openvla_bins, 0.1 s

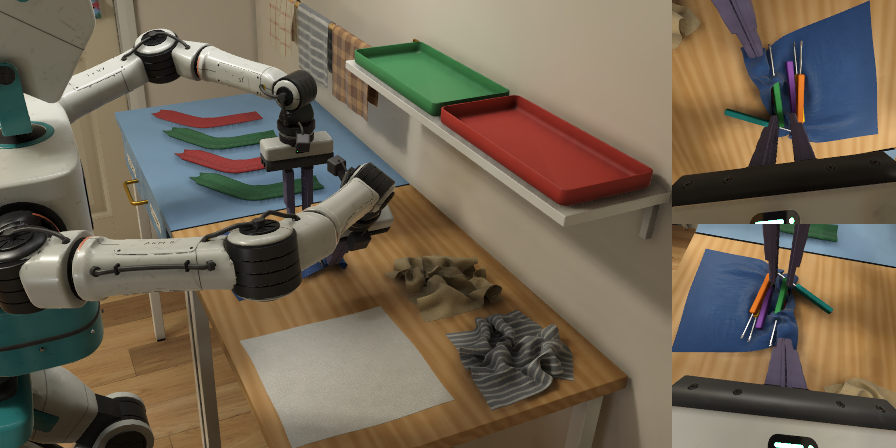R -5 59 1389, -22 45 87, 92 -20 34, 0. L -72 -12 1472, 0 87 50, -94 16 -28, 19. Base. Camera 1554, 0 -87 -50

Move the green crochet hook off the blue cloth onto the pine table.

128 130 129 128 128 128 10 128 130 129 128 128 128 38 128 128 128
